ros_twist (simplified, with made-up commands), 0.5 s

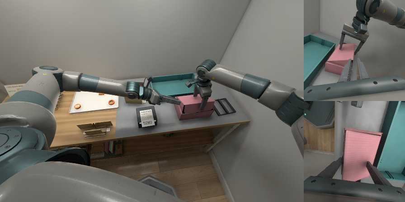R 682 -71 117, 9 -14 -99, 87 49 1, 98. L 577 52 184, 37 -84 -39, -69 -53 49, 21. Base. Head 21 51. Camera 126 29 729, 58 22 -78, 36 -93 0

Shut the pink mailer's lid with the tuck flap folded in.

right_twist: {linear: {x: -0.029, y: -0.016, z: -0.015}, angular: {x: -0.02, y: 0.03, z: 0.00}}
right_gripper: {position: 0.119}
left_twist: {linear: {x: 0.032, y: 0.029, z: 0.015}, angular: {x: 0.69, y: -0.10, z: -0.15}}
left_gripper: {position: 0.027}
cmd_vel: {linear: {x: 0.000, y: 0.000}, angular: {z: 0.000}}
head: {pan: 0.00, tilt: 0.00}
